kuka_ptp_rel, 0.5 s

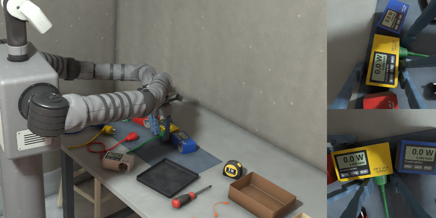R joints 79 -10 -97 44 -124 89 -162, 628 105 29, 10 2 -99, 21 -98 0, 40. L joints 58 32 -58 62 -113 83 -86, 666 173 26, 11 -56 -82, -98 -20 1, 82. Camera -301 -1463 1089, 45 77 -46, 88 -48 6

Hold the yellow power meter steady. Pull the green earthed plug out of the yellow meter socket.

R: PTP_REL {A1 -0.06, A2 -0.13, A3 -0.02, A4 -0.32, A5 0.08, A6 -0.01, A7 -0.20}
R: GRIP(0.2)
L: PTP_REL {A1 -0.07, A2 0.06, A3 0.07, A4 0.19, A5 -0.07, A6 -0.17, A7 0.46}
L: GRIP(35.2)
